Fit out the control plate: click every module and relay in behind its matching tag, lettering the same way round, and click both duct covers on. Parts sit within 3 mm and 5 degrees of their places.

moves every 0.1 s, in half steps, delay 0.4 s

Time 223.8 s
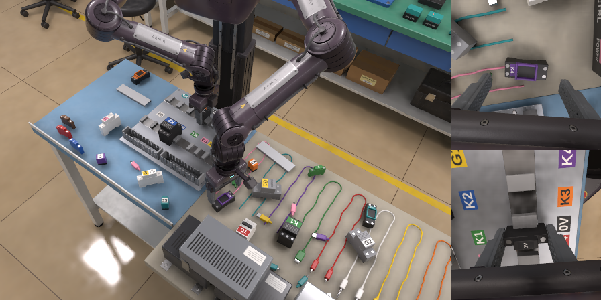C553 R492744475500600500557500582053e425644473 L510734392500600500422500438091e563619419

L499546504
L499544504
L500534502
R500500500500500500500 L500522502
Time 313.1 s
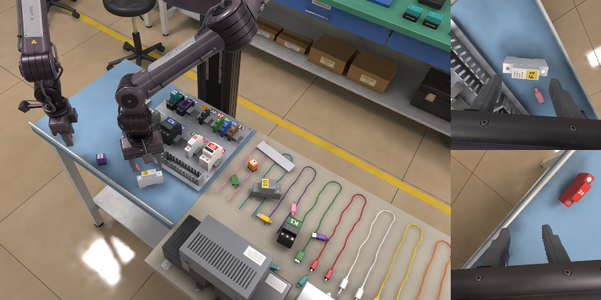C553 R386733438500600500481500598043e375624501 L451728409500600500404500471063e511618432

L502510502
L502526502
L502538502500502500500
L502544502e488548512
L504536503
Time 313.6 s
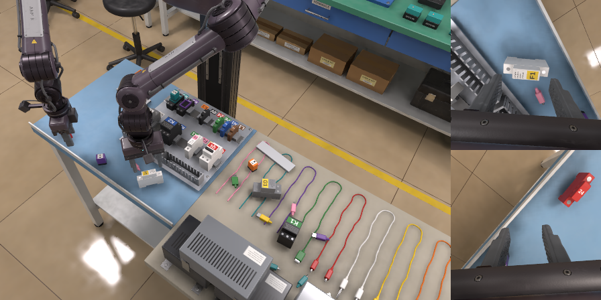C553 R386733438499600500481500598043e375624501 L452728409500600500404500471063e511618432

L506522503500500502460
R504496501 L502508500500500502460
L504502503500500500460
hold
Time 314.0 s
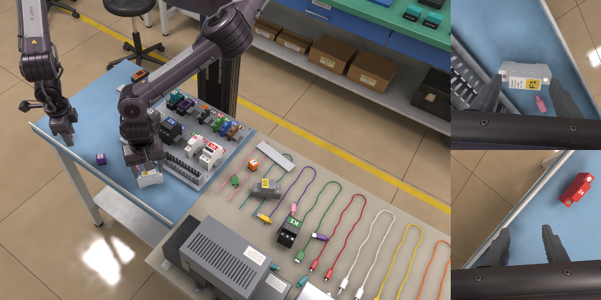C553 R386733438500600500481500598043e375624501 L451737409500600500404500472063e509624434

L504498503500500500460
L502498500500500500490
L502496500500500500490
L504488503500500500490
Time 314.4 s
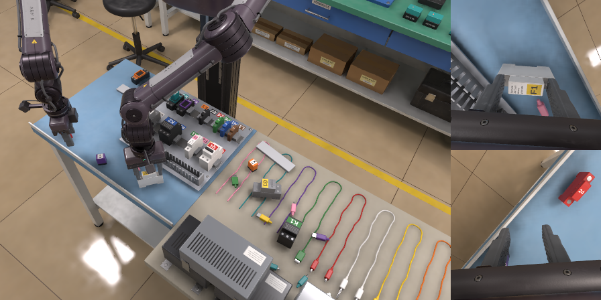C553 R386733438499600500481500598043e375624501 L452739409500600500404500472049e509627434

L504476503
L504456501
L506436503
R508498499 L515428510500520500500
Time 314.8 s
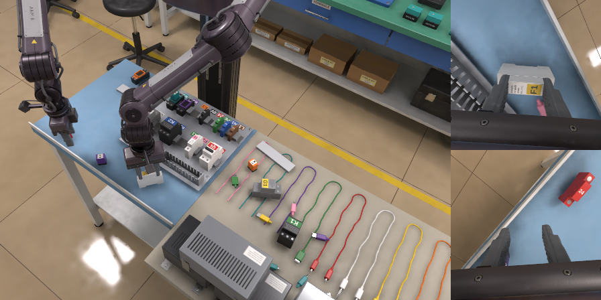C553 R386733438499600500481500598043e375624501 L451739409500600500404500472043e508627434

R517498497 L529430519500546500500
R530500491 L539450525500562500500
R545500485 L542472527502568500500
R558502479 L542486527502572500500
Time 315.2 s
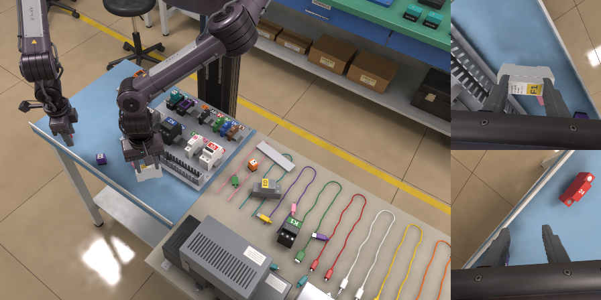C553 R386733438500600500481500598043e375624501 L452728409500600500404500474043e512621432

R567502474 L542492527500572500500e529480495
R567502474 L542492527500572500500
R558500479 L544492527500572500500
R543500487 L542492529500570500500e531486497
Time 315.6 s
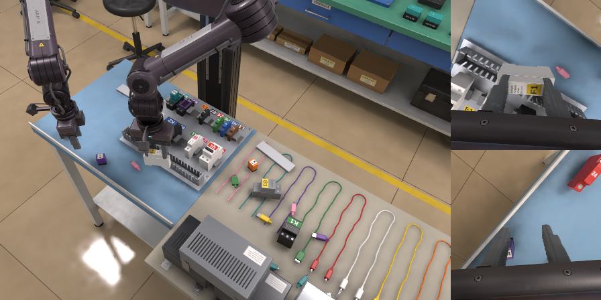C553 R393733435499600500481500598043e378625498 L460719414500600500402500522043e520609429

R526500492 L542490529500572500500e533492497
R515500496 L540492529500572500500e539498496
L540492529500572500500e537496498
L540492529500572500500e533500499
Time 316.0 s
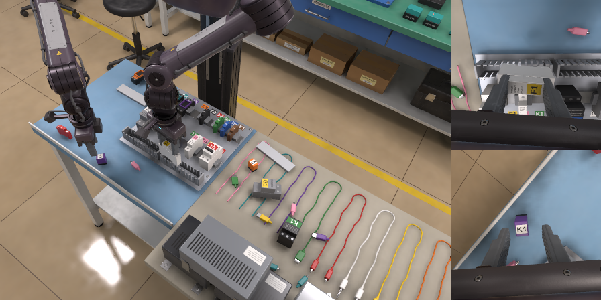C553 R407734429499600500481500598043e385627491 L469718420500600500429500570043e528603428

L540492527500572500500e536500500
L542492529500572500500e540506501
L540492529500570500500e542510501
L536492526500564498500e540514501
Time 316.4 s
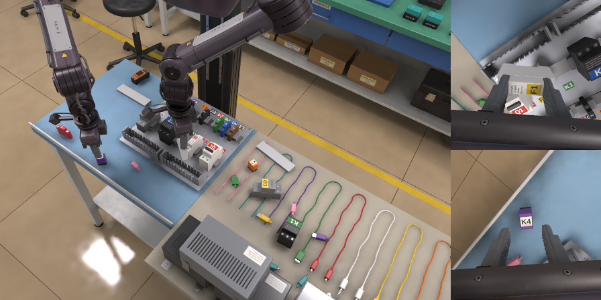C553 R409734428499600500481500598043e387628489 L478716426500600500477500597043e537601428

L533494522500556498500e536522502
L524496516500542500500e528516503
L516496513500528500500e514504502
L509496508500516500500
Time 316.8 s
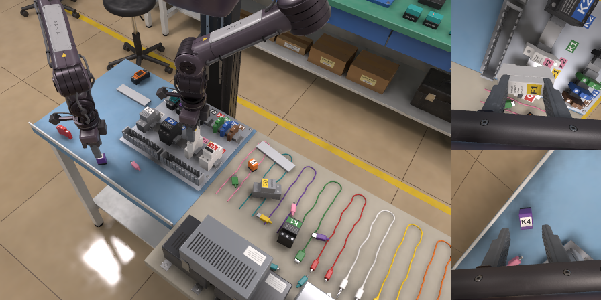C553 R409734428499600500481500598043e387628489 L487714432500600500531500595043e547602428

hold
hold
hold
hold
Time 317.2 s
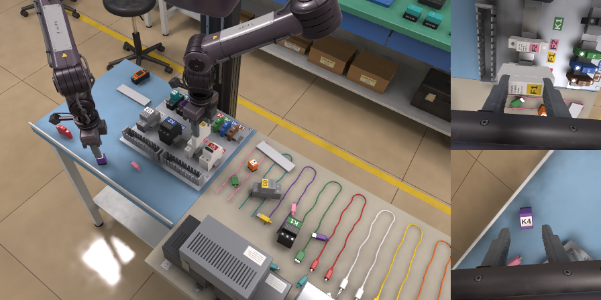C553 R409734428499600500481500598043e387628489 L491714435500600500557500582043e554605429

R499498504 L499498504
R497498504 L497498504
hold
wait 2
L499510504
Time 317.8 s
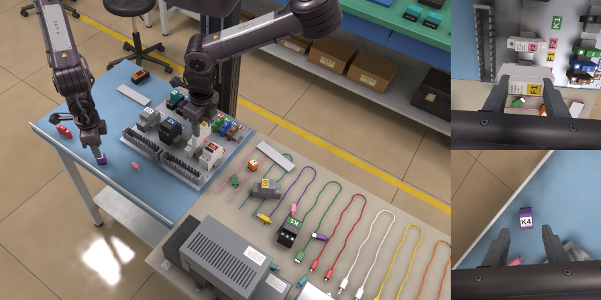C553 R409734428499600500481500598043e387628489 L491714435500600500558500582043e554604429

L499526504
L501542504
L500552502e489544494
L502556502e494552497
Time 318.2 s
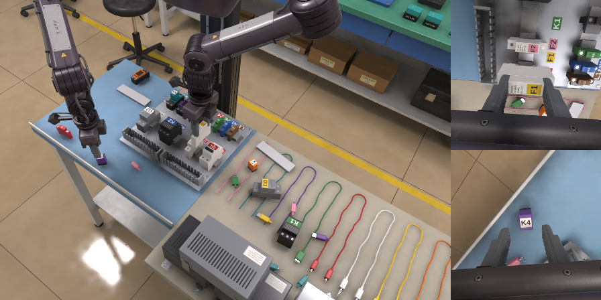C553 R409734428499600500481500598043e387628489 L491714435500600500558500582043e554604429

L502552502e492544499
Re505500495 L502540502
L500526502
L500522502
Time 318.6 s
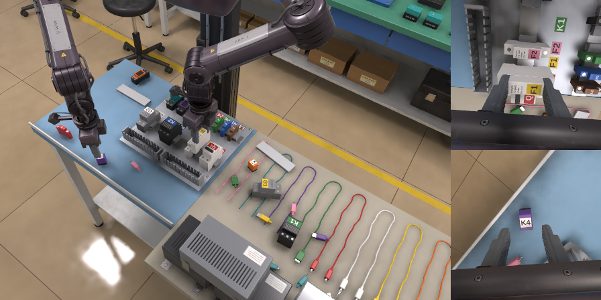C553 R409734428499600500481500598043e387627489 L491724436500600501558500582043e551611428

L502522502
L502518502
L502520502
L502524502
